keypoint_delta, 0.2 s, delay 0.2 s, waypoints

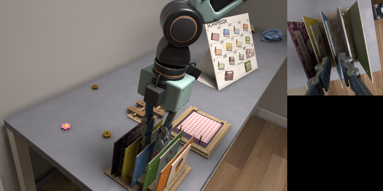R 66 392 434, -4 100 2, 81 4 -59, 22. Camera 519, 6 53 85, 99 -11 0

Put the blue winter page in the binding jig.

R500500500518500488483498513
